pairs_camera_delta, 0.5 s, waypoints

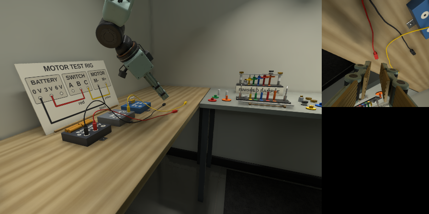R 7 -63 778, 51 56 65, -37 -54 76, 22. Camera 283, -2 -96 -29

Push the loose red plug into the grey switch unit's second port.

position x=+41 y=+40 z=+61 rotation rx=-11.7 ry=-11.0 rz=-18.7
